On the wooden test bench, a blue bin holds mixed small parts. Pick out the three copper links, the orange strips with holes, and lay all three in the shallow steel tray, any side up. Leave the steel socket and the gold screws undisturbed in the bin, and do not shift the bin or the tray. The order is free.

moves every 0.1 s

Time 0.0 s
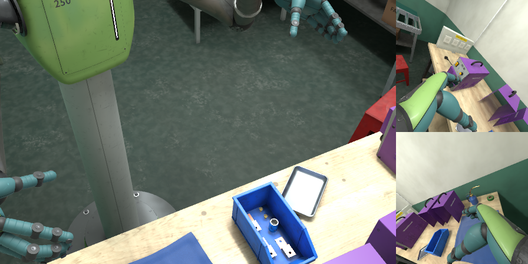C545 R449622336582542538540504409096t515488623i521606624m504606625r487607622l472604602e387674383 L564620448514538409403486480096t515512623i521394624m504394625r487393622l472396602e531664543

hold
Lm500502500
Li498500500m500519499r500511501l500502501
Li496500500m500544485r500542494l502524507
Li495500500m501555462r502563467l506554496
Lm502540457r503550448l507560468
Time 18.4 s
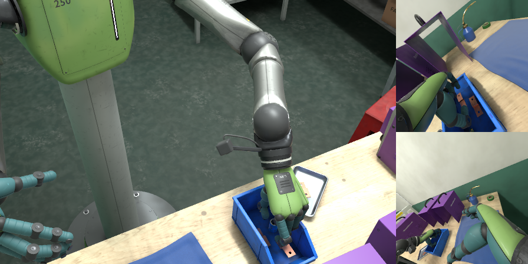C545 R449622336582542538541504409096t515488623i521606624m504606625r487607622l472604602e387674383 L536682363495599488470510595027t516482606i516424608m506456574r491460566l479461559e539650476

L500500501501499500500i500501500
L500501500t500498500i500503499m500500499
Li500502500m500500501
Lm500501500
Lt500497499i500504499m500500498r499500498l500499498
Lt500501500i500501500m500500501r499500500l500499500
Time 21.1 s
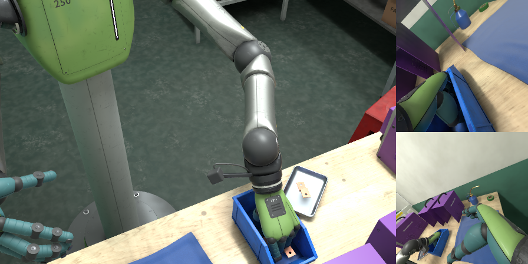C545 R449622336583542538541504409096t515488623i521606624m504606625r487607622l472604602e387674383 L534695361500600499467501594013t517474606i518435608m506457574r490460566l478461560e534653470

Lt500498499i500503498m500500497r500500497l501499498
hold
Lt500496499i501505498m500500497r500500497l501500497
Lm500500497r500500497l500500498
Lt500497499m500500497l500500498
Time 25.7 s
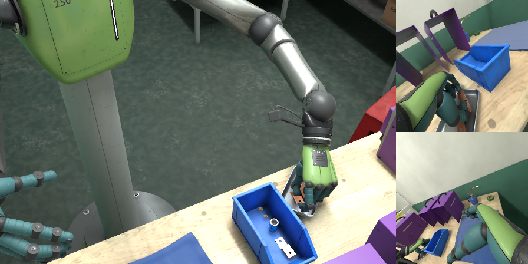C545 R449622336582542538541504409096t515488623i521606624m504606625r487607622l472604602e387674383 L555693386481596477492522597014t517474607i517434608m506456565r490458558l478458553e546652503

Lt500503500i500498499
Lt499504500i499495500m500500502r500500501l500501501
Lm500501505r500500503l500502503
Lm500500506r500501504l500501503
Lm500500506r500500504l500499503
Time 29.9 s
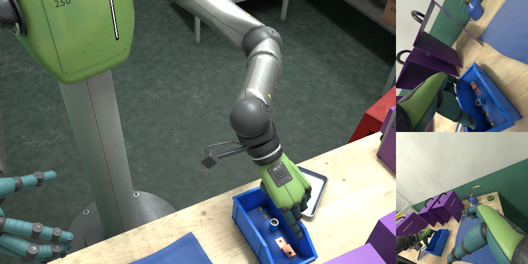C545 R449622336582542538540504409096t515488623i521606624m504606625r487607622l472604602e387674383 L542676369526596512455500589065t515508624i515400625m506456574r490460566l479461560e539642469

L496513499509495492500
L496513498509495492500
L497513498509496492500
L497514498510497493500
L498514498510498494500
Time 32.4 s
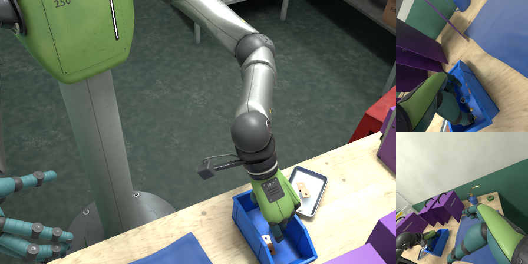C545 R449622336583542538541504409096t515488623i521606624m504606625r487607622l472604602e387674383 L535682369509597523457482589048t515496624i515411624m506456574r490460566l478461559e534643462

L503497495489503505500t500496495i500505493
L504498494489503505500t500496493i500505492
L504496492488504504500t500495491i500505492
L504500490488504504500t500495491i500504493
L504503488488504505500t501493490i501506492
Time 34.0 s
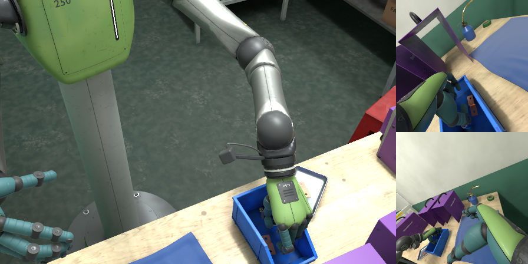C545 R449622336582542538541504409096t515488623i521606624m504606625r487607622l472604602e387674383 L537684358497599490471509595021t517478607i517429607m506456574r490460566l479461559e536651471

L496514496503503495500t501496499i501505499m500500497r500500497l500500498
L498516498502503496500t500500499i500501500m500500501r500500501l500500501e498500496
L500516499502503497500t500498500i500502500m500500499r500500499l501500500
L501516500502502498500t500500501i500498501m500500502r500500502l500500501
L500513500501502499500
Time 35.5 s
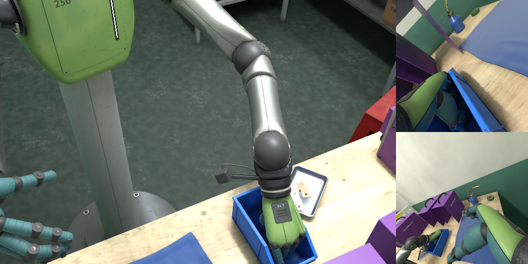C545 R449622336582542538541504409096t515488623i521606624m504606625r487607622l472604602e387674383 L537695358501600499479501598012t517472606i517434607m506456570r490460562l479461557e533651468

Li501503499m500500497l500500498
Lt501497499i501504499m500500497r500500497l500500498
Lt500497499m500500497l500500498
Lm500500497r500499498l500499498
L500498500t500496499m500499498
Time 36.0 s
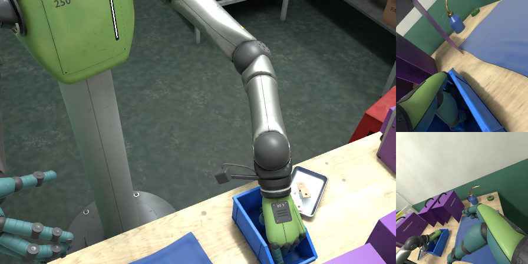C545 R449622336582542538541504409096t515488623i521606624m504606625r487607622l472604602e387674383 L537695358501600499479501598011t517472606i518435607m506456565r490460559l479460553e533651468

L500495500r500499499l500499499
L500491500
L500488500500500499500r499499499l500499499
L500485500
L499482500
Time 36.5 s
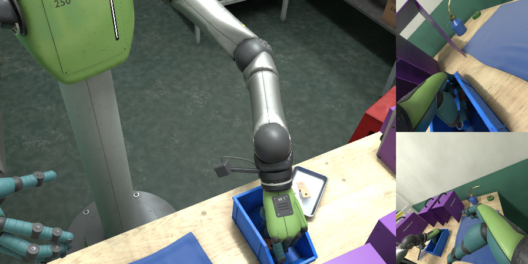C545 R449622336582542538541504409096t515488623i521606624m504606625r487607622l472604602e387674383 L537689358502600499479501598012t517472606i518435607m506455565r490459558l478459552e534649467

L499478500
L500474500
L500470500
L500469500
L501470502498500498500
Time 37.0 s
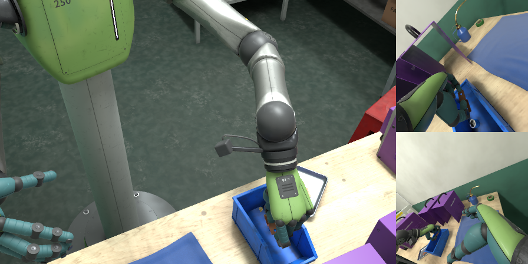C545 R449622336582542538541504409096t515488623i521606624m504606625r487607622l472604602e387674383 L537673358502600499479502598012t517472606i518435607m506455565r490458558l478459552e537644466

L504475507495500496500e511493511
L509478513492501493500
L514480520490501491500
L520487527490501490500
L525497532491501490500
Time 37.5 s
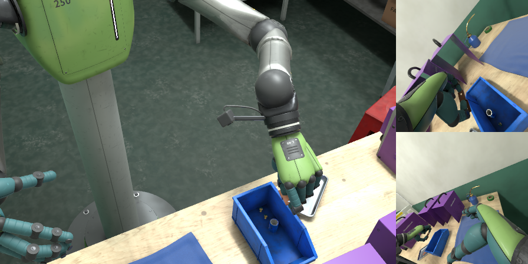C545 R449622336583541538541504409096t515488623i521606624m504606625r487607622l472604602e387674383 L545663368518597482482521596012t517472606i518435607m506455565r490458558l478459552e544643479

L527505535493500491500
L527510536495500492500
L526513534497500493500
L525516533498500494500e507499541
L524520530500501497500
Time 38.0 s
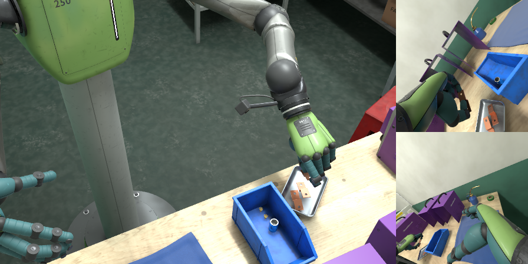C545 R449622336583541538541504409096t515488623i521606624m504606625r487607622l472604602e387674383 L559670387531592475486530594012t517472606i518435607m506455565r490458558l478459552e549646504

L521526526504501500500
L516529519507500502500
L510528512508500504500
L506523507507501505500
L503518504506501504500
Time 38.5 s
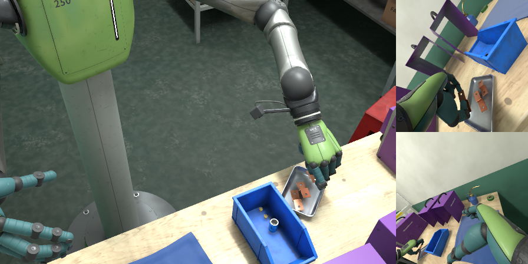C545 R449622336583542538540504409096t515488623i521606624m504606625r487607622l472604602e387674383 L566684395525596486486518597012t517472606i518435607m506455565r490458558l478459552e550646511

L502511502504500502500
L501505501
hold
hold
L499503500501499496500
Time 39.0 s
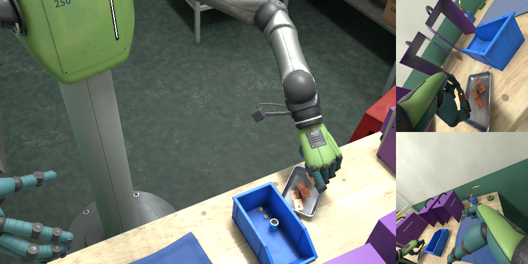C545 R449622336582542538541504409096t515488623i521606624m504606625r487607622l472604602e387674383 L566686396525596488485516598012t517472606i518435607m506455565r490458558l478459552e550646510

L499507500502499492500
L498508500503499490500
L499508501503499490500
L499509500
L500510500
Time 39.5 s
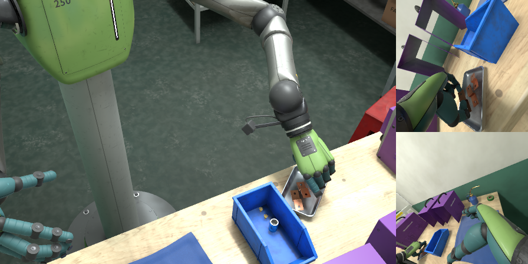C545 R449622336582542538541504409096t515488623i521606624m504606625r487607622l472604602e387674383 L566691396538592493486514598012t517472606i518435607m506455565r490458558l478459552e548649509

L500508500
L500506500t500498499i500503499r500499500
L500503500t500499500i500501500r500499500
Lt500501500i500499500r500501500
Lt500502500i500499500r500501500
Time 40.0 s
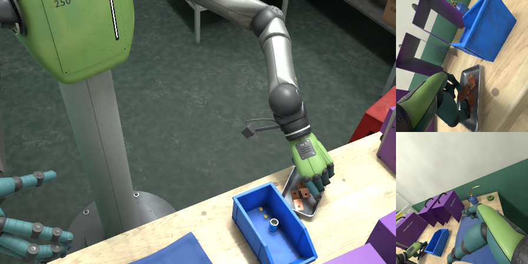C545 R449622336582542538541504409096t515488623i521606624m504606625r487607622l472604602e387674383 L566693396538592493486514598013t517472606i518433608m506455565r490459558l478459552e548650509

Lt500502500i500498499
Lt500503500i500498499
Lt500504500i500496500
Lt499503500m500501504r500500503l500501503
Li499498500m500501507r500500504l500501504
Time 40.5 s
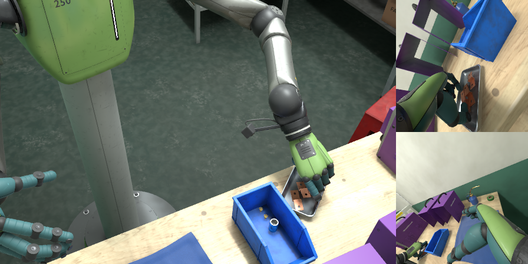C545 R449622336582542538541504409096t515488623i521606624m504606625r487607622l472604602e387674383 L566693396538592493486514598019t517477606i518430607m506456566r490459558l478459553e548650509

Lm500501507r500501503l500501502
Lm500500505r500500502l500500502
Lr500500502
Lr500500502
Lm500500501r500500502l501500502
Lr500500502
L500499500r500500502
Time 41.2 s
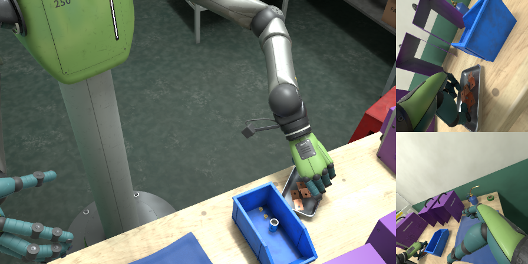C545 R449622336582542538541504409096t515488623i521606624m504606625r487607622l472604602e387674383 L566693396538592493486514598019t516477606i517429607m506456574r490459565l478460558e548650509

L500496500l500500501
L500492500l500501501
L500488500r500500501
L499485501500500499500t500503500i500497500
L498481503499500498500t499509502i499492502
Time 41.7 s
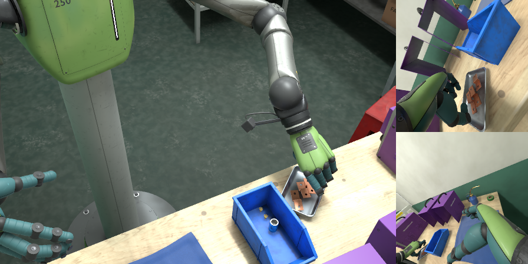C545 R449622336582542538541504409096t515488623i521606624m504606625r487607622l472604602e387674383 L566687396539592492486514598022t516479606i517427607m506456574r490459566l478461559e549648509

L496475505498500498500t498513509i498487510
L493469507496500497500t499514515i499484518
L491464511496500497500t500511514e506487513
L487464516496500497500t503507508e506485517
L483467520496500496500t502501503i500500501
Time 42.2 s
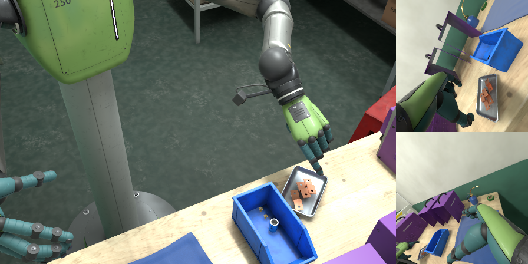C545 R449622336582541538541504409096t515488623i521606624m504606625r487607622l472604602e387674383 L561669402544589486487522597049t517497624i515409626m506456574r490459566l478461559e551642515

L479470525496500497500t500500501
L478474527497500497500t499501501
L477477528497500497500t498501500
L477479527498500498500t499501500
L480482525498500499500
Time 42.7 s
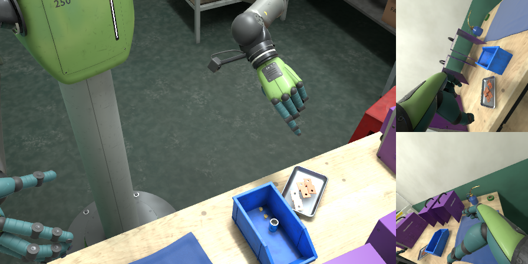C545 R449622336583541538541504409096t515488623i521606624m504606625r487607622l472604602e387674383 L550656416549585480488529595049t515497625i515409626m506456574r490459566l478461559e551637528

L484486520498500499500
L487489515499500499500
L491492511500500499500
L495496506
hold
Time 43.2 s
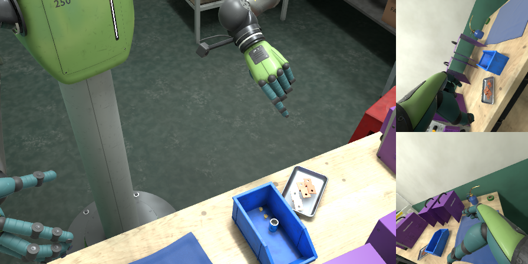C545 R449622336583542538541504409096t515488623i521606624m504606625r487607622l472604602e387674383 L543650423550584478489531594049t515497625i515409626m506456574r490459566l478461559e551633534

hold
hold
hold
hold
hold
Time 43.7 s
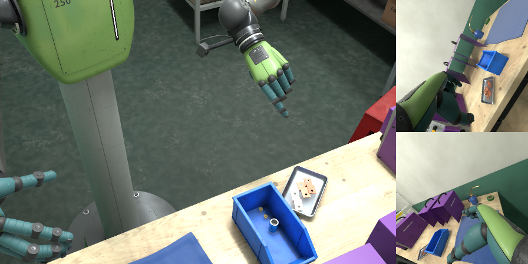C545 R449622336582542538541504409096t515488623i521606624m504606625r487607622l472604602e387674383 L543650423550584479489531595049t515497625i515409626m506456574r490459566l478461559e551633533

hold
hold
hold
hold
hold
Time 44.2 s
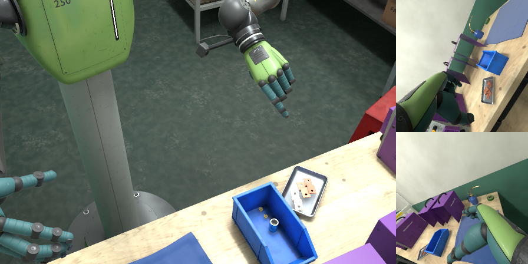C545 R449622336582542538541504409096t515488623i521606624m504606625r487607622l472604602e387674383 L543650423550584479489531595049t515497625i515409626m506456574r490459566l478461559e551633533

done
